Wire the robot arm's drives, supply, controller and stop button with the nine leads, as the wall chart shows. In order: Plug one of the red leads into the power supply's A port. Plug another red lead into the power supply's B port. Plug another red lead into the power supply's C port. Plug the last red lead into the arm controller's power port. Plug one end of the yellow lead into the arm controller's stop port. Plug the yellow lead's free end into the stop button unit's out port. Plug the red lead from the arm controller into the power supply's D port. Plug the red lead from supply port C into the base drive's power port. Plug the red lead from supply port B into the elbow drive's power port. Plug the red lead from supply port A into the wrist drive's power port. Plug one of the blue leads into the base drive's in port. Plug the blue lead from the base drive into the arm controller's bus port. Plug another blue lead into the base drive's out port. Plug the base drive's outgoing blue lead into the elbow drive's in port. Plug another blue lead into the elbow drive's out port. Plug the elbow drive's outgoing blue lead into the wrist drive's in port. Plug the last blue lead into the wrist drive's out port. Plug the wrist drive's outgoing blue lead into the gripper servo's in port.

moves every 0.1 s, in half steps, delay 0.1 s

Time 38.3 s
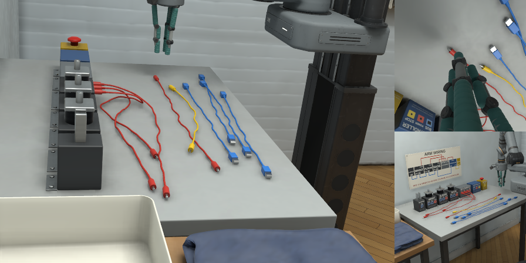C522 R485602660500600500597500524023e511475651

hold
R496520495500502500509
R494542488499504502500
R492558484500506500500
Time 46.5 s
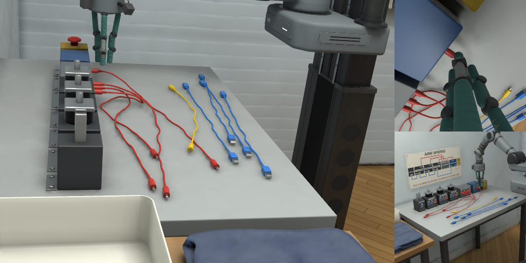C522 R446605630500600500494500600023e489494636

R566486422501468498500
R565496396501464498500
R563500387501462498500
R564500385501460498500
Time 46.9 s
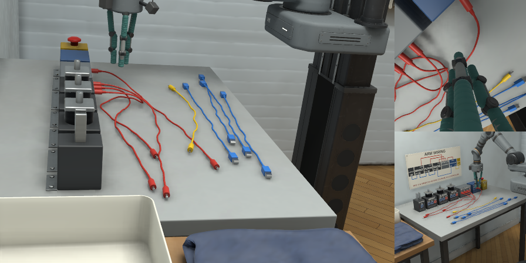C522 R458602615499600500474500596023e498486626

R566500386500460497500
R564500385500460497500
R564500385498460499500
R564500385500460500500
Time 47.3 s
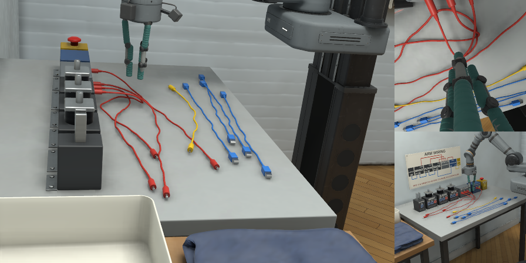C522 R474602587500600501442499582023e507484609

R564500385500460500500
R563500387498462499500
R562500388498462499500
R563500387498460499500
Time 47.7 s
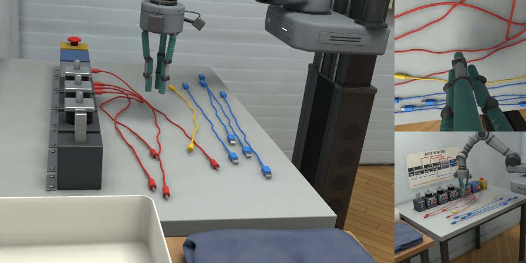C522 R486602565500600501423499564023e516486593

R564500388500460500500
R561500393499464502500
R552500404497468500500
R542498423498474499500
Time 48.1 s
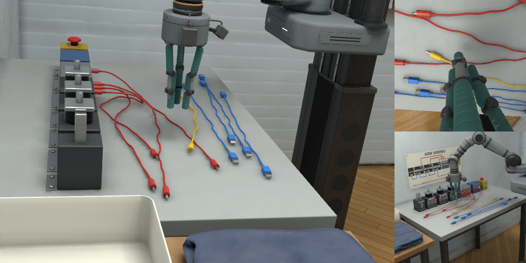C522 R502602538500600501406499535023e526491578

R529500446498480499500
R515500471
hold
hold
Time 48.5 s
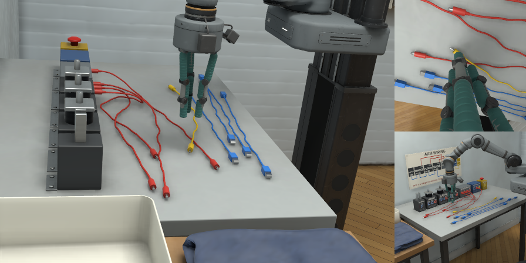C522 R507602528500600501403500524023e531496571

hold
R504520508500498500509
R508542516499496502500
R508556522499494502500
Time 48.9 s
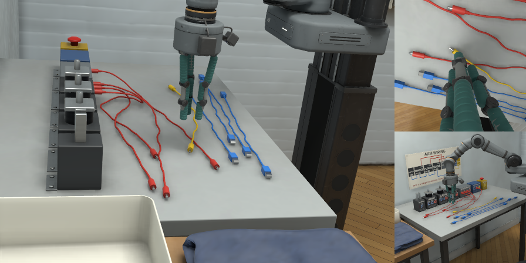C522 R507603528500600500403500523023e530496571

R507560521
R506556512500498500500
R503546502
R500536500
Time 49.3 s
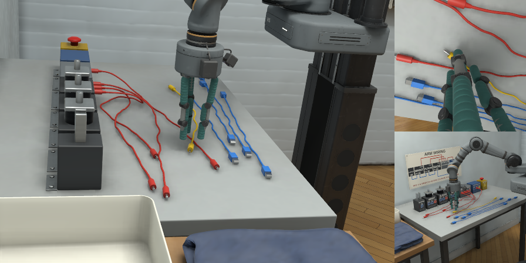C522 R509617532500600500402500520032e529501570

R500526500
R502514501
R503506500
hold
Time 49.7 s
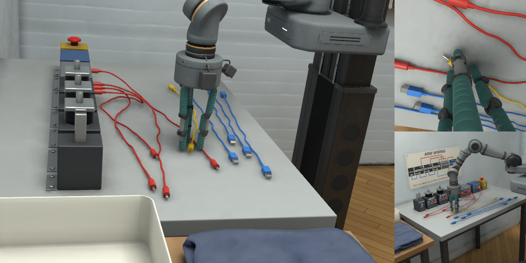C522 R509622532499600500402499520032e528505568

hold
hold
hold
R498500499500500500481
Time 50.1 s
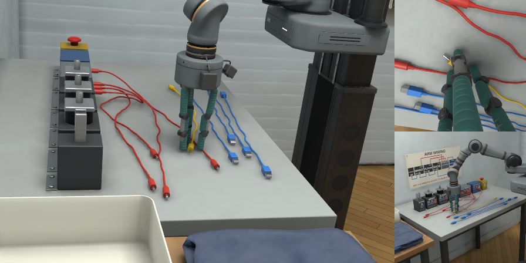C522 R509622532499600500402499520032e528505568

R500500497
hold
hold
hold
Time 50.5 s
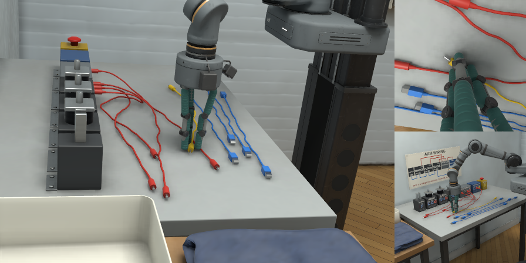C522 R509622532500600500402500520021e528505568

hold
hold
hold
R499480502
R496458505500504500500
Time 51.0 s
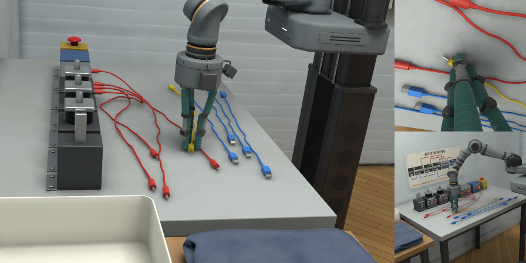C522 R509622532499600500402499520018e528505568

R491442518500512500500
R480434535501520498500
R465436561501528498500
R451446586501534498500
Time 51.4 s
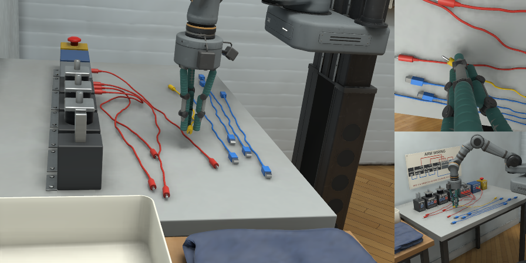C522 R507610536499600500404499528018e529495573

R444470601501534498500
R440490610501534498500
R436500612501536498500
R436500612501536498500
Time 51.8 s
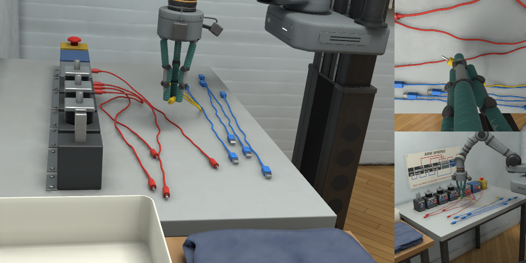C522 R495603557500600499415500552018e521486589

R438500612502536501500
R437500613502536501500
R438500612502534501500
R437500611500534500500
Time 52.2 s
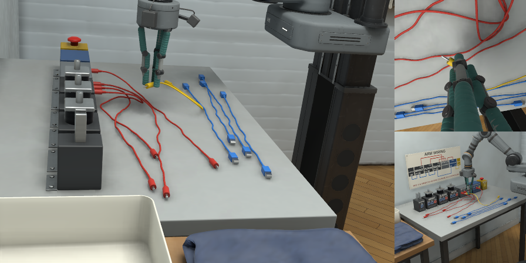C522 R481603582500600500432500574018e511483605

R437500611500536500500
R438500612502536501500
R438500612502536501500
R437500611502536501500
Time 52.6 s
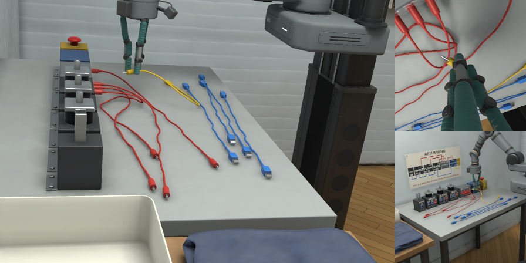C522 R467603607500600500455500589018e502483621

R437500611501534498500
R439504607500534500500
R443520590502532501500
R450536565502526501500
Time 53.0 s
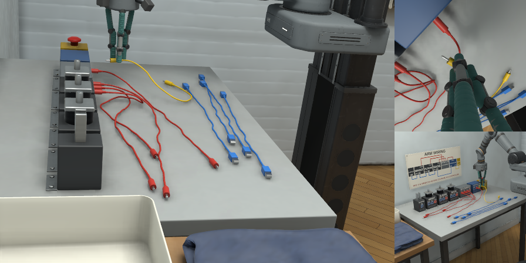C522 R453603631501600499481501598018e494487638

R464544530502516501500
R478542506500510503500
R489526494
hold
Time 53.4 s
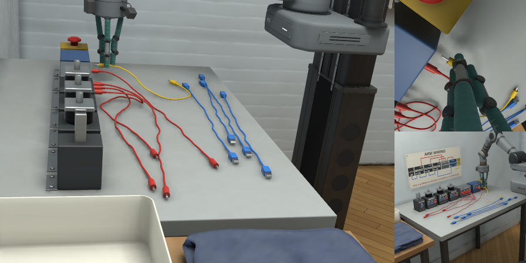C522 R445611640501600500495500600018e486496643

hold
hold
R500500500
R496500499500502500500
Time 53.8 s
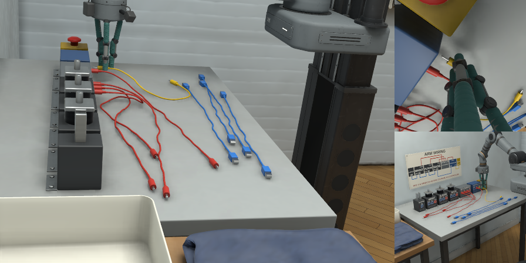C522 R445613639500600500496500600018e486497643

R492500497500504500500
R491500495500504500500
R490500497
R491500498
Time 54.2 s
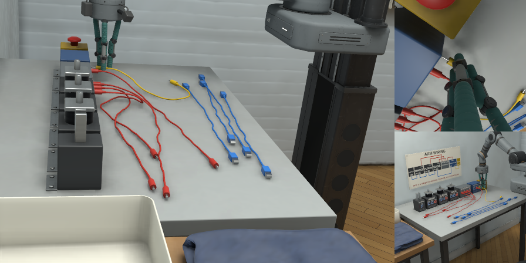C522 R443613639500600500498500600018e485498642

R488500499
R488500499
R488498499
R487500497
